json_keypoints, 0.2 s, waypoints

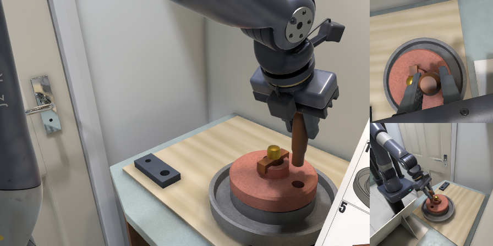R 539 25 207, 47 11 -88, 19 -98 -2, 26. Base. Camera 101 -286 486, 50 74 -45, 81 -59 -7
{"arm": {"points": [483.1, 11.5, 312.6, 534.6, 47.1, 207.7, 543.3, 2.4, 206.7]}, "base": [0.0, 0.0, 0.000]}

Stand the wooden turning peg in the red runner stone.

{"arm": {"points": [483.7, 9.1, 281.4, 538.3, 30.3, 176.1, 541.6, 10.5, 175.7]}, "base": [0.5, 0.2, 0.000]}
